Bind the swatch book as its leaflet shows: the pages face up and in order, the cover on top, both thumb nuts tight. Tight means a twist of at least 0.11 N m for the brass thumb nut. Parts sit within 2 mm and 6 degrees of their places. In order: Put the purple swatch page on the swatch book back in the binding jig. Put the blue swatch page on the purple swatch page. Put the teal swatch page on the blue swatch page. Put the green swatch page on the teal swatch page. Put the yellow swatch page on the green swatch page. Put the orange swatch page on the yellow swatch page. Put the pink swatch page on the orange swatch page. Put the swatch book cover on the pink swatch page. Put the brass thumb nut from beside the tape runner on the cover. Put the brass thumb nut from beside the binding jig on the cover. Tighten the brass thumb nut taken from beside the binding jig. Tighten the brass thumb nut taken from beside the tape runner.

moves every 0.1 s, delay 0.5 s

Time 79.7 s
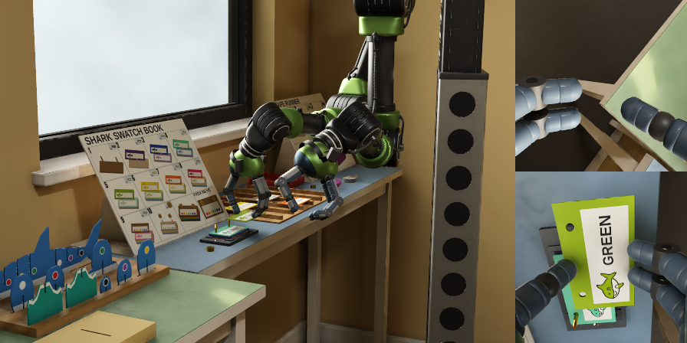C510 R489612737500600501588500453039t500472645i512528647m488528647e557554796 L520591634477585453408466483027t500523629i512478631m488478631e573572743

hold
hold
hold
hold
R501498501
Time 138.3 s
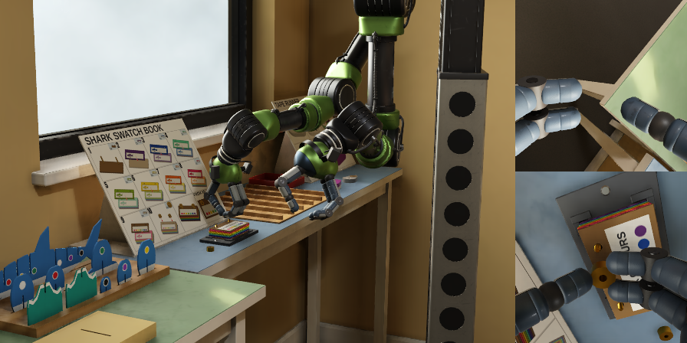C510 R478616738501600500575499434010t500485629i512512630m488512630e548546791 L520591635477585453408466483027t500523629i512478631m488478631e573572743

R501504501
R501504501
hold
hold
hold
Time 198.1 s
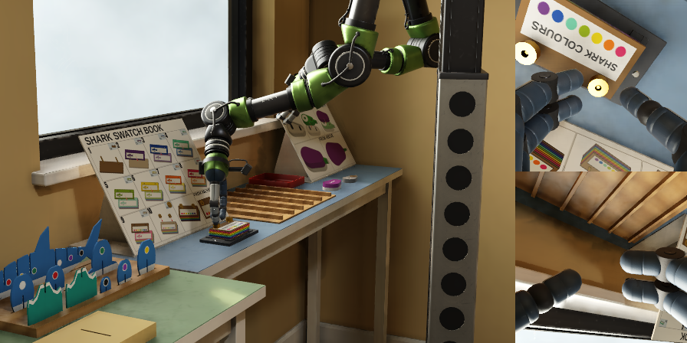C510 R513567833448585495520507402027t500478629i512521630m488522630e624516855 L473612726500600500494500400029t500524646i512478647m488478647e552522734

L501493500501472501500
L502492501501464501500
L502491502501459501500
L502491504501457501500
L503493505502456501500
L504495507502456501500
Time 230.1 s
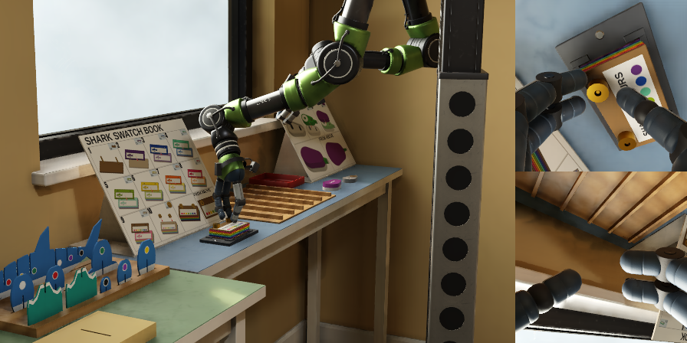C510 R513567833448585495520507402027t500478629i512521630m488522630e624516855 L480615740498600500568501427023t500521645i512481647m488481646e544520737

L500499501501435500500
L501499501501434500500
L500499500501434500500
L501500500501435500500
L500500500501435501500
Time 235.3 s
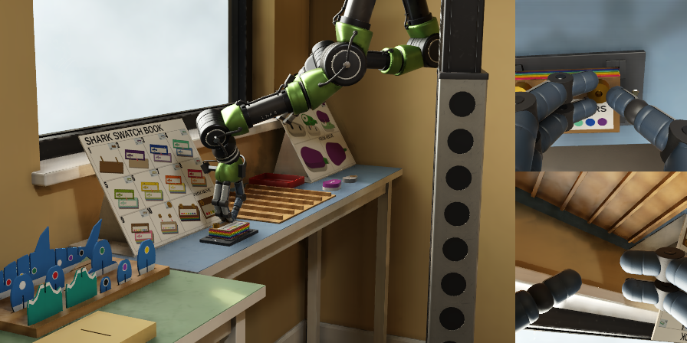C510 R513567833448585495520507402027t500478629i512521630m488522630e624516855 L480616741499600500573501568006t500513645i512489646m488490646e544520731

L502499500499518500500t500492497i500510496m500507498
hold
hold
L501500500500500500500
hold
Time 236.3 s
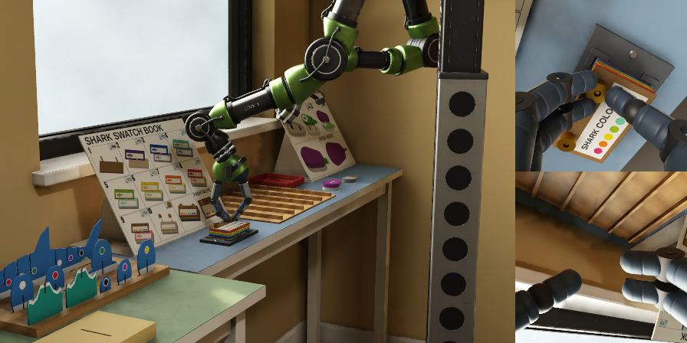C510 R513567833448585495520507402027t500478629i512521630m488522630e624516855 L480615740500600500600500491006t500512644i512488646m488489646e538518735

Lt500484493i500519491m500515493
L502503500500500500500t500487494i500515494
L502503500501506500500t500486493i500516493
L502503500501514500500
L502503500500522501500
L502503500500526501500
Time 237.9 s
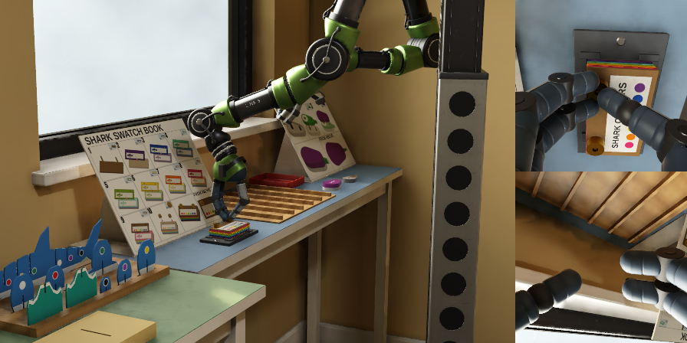C510 R513567833448585495520507402027t500478629i512521630m488522630e624516855 L480615740500600499586499449000t500506642i512490646m488492645e540518737

L502503500500536500500
L502503499500537501500
L502503499501537500500
L502503499501537500500
L502503499501537500500
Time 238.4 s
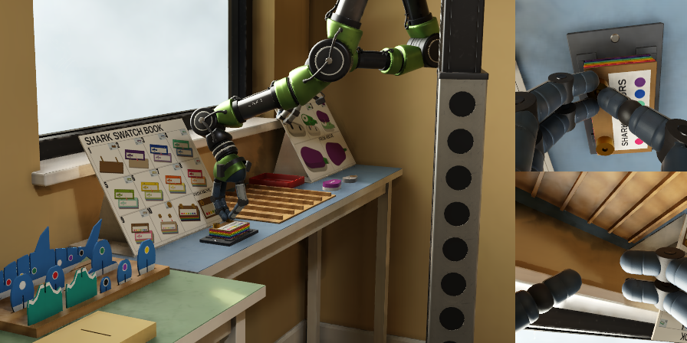C510 R513567833448585495520507402027t500478629i512521630m488522630e624516855 L480615740500600500571500430000t500506642i512490646m488492645e543519737

L502503499500537501500
L502503499500534501500
L503503499500529500500
L503503499501519500500
hold
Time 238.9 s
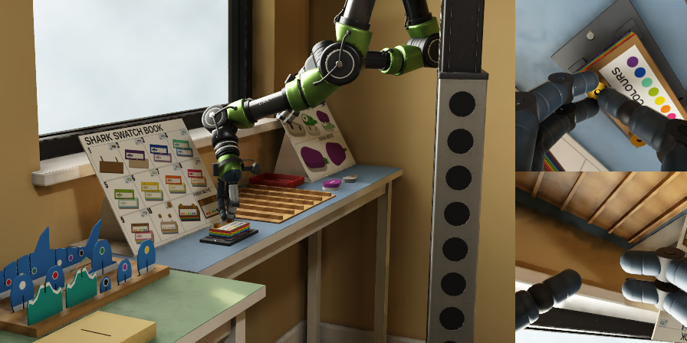C510 R513567833448585495520507402027t500478629i512521630m488522630e624516855 L479615740500600500523500403000t500506642i512489646m488492645e551521737

hold
hold
Lt500487493
L503502499t500497498i500507496m500504497
Lt500517503i500488500m500485501
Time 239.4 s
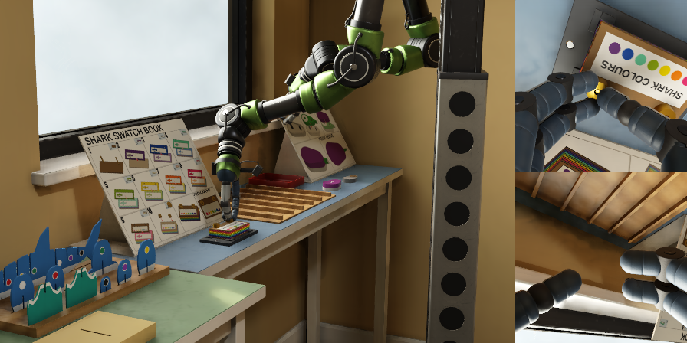C510 R513567833448585495520507402027t500478629i512521630m488522630e624516855 L479615740500600499480499402000t500506641i512489646m488492645e558523735

L503501499t500528504i500481501m500473501
Lt500529505i500473501m500473502
L501498500t500524502m500477501
L500495501t500512500i500489500m500489500
L500492501t500505500m500495500
L500483501
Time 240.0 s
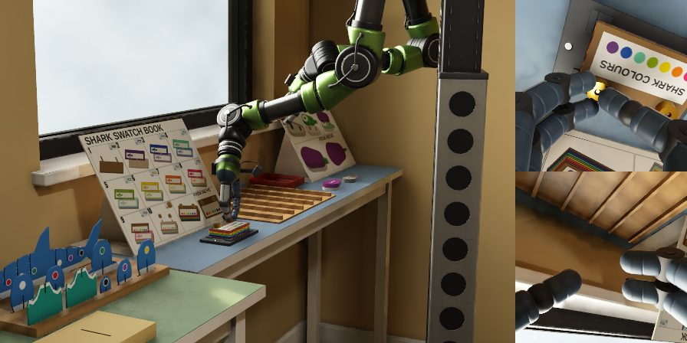C510 R513567833448585495520507402027t500478629i512521630m488522630e624516855 L480615740500600499479500402019t500517644i512481646m488482646e558523735

L501474499500500501500
L501463491499498503500m500501500
L501458481499495507500
L501460469498491511500
L502466461498489515500
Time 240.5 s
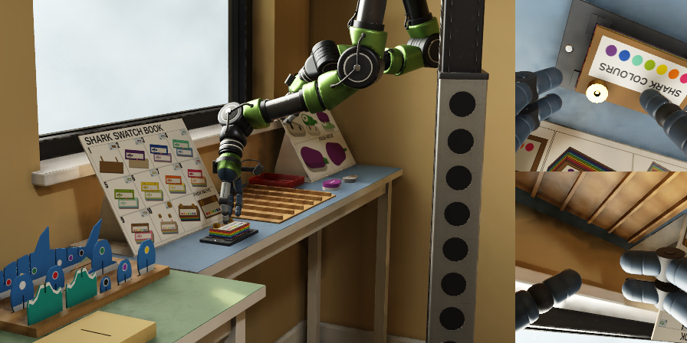C510 R513567833448585495520507402027t500478629i512521630m488522630e624516855 L480613740500600500479500402060t500539646i512462647m488461647e560523735

L501470456498487517500
L501472455497486518500
L501473455497486518500
L501473455497486517500
L501473455497487517500
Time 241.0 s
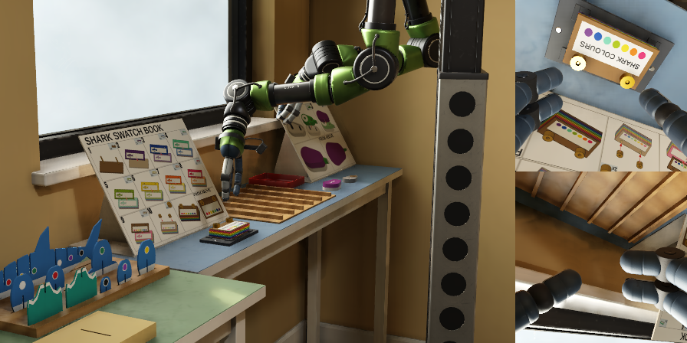C510 R513567833448585495520507402027t500478629i512521630m488522630e624516855 L480596731488599498488496401060t500539646i512462647m488462647e571523731

L501474457497487517500
L501478464497489515500
L501483472497491512500
L501490483
L500495492499497503500
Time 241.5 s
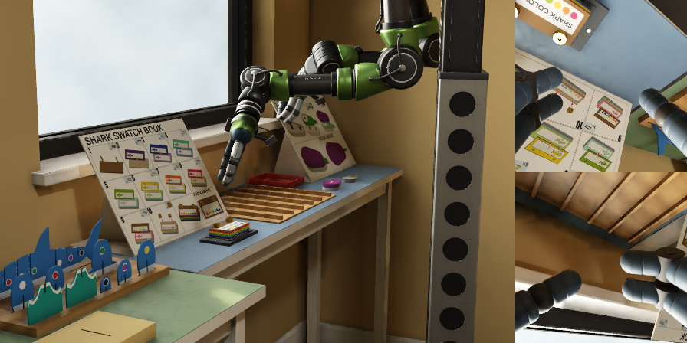C510 R513567833448585495520507402027t500478629i512521630m488522630e624516855 L479584710463592490510493401060t500539646i512462647m488462647e583522731

hold
hold
hold
hold
hold
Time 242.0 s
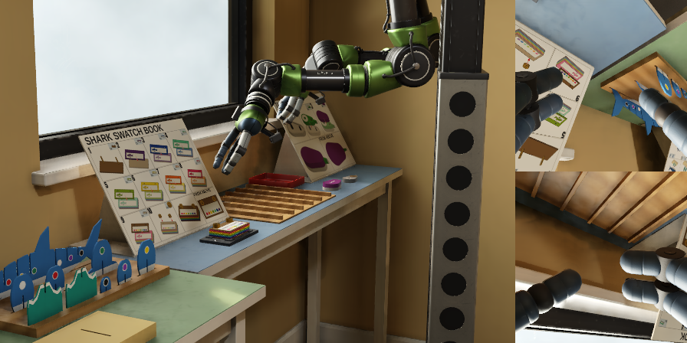C510 R513567833448585495520507402027t500478629i512521630m488522630e624516855 L479577699451585482523493403060t500539646i512462647m488462647e587522733

hold
hold
hold
hold
hold
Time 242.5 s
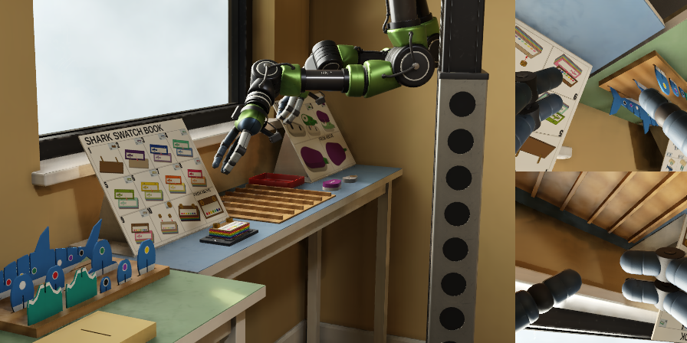C510 R513567833448585495520507402027t500478629i512521630m488522630e624516855 L479577699451585482524493403060t500539646i512462647m488462647e587522733

hold
hold
hold
hold
hold
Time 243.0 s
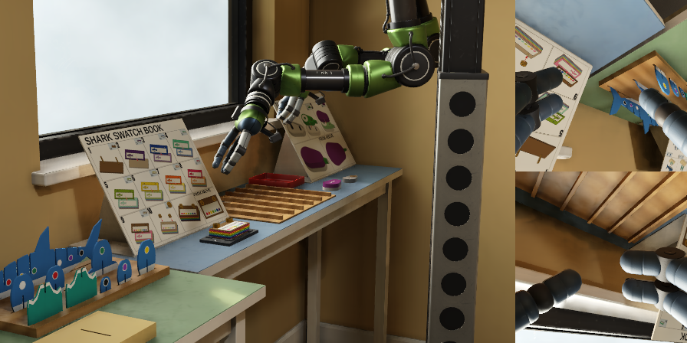C510 R513567833448585495520507402027t500478629i512521630m488522630e624516855 L479577699451585482524493403060t500539646i512462647m488462647e587522733

done
